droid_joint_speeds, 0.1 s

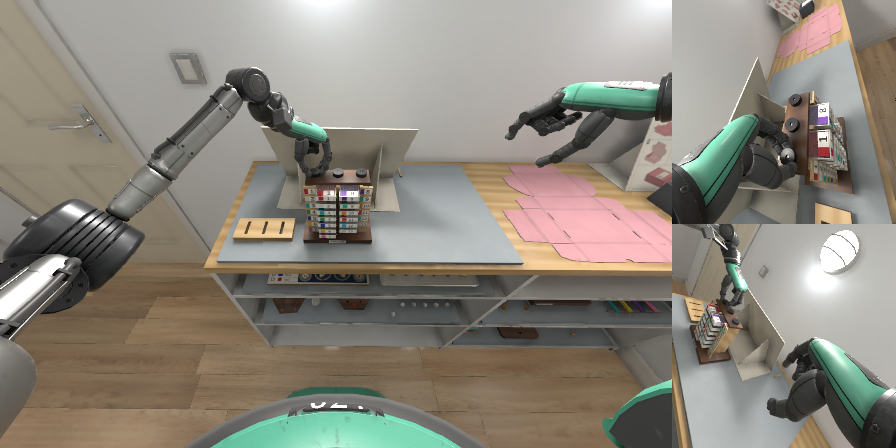R joints 24 102 -17 107 136 -42 -41, 474 -344 341, 28 22 -94, 72 60 35, 35, tips 15 12 124, 15 81 125, 7 44 74, -10 40 66, -21 39 60. L joints 67 26 -48 80 72 -78 -18, 570 53 227, 0 0 -100, -51 86 0, 18, tips 17 -30 124, 24 -63 125, 6 -62 125, -9 -40 59, -21 -40 54. Torso joints 337. Base. Head 0 45. Camera 100 1 543, 68 0 -74, 0 -100 0

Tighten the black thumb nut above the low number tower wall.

[0.03, 0.03, -0.04, 0.03, 0.02, 0.02, 0.00, 0.63, 0.000, 0.000, 0.000, 0.000, 0.000, 0.000, 0.000, 0.000, 0.000, 0.000, 0.000, 0.000, 0.000, 0.000, 0.000, 0.15, -0.20, 0.04, -0.50, 0.41, -0.33, -1.01, 0.99, 0.000, 0.000, 0.000, 0.000, 0.000, 0.000, 0.000, 0.000, 0.000, 0.000, -0.010, -0.005, -0.002, -0.004, -0.013, 0.000, 0.000, 0.000, 0.00, 0.00, 0.00]
